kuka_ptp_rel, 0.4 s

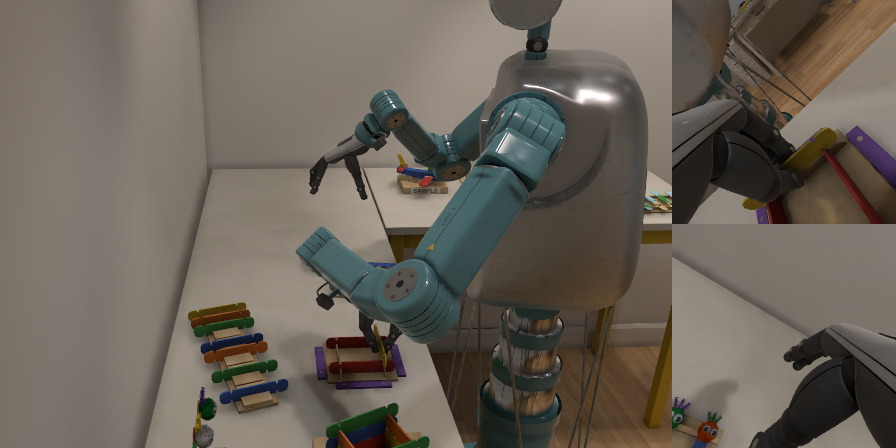R joints 40 23 -42 126 15 -107 49, 456 -122 952, 0 0 -100, 100 0 0, 96, tips 15 -12 123, 21 106 124, 4 106 125. L joints 33 48 -54 107 86 -98 -110, 270 227 795, -3 -3 -100, 93 37 -4, 0, tips 16 -39 124, 24 -53 125, 6 -53 125. Torso joints 318. Base. Camera 56 1287 1508, 25 -88 -40, -96 -28 2

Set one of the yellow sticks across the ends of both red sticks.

R: PTP_REL {A1 0.05, A2 -0.04, A3 0.00, A4 -0.11, A5 0.02, A6 0.03, A7 -0.03}
L: PTP_REL {A1 -0.32, A2 -0.41, A3 -0.36, A4 -1.15, A5 -0.67, A6 0.52, A7 -0.92}
L: GRIP(0.6)
L: SET_middle({middle_x 0.3, middle_y -1.0, middle_z 0.7})
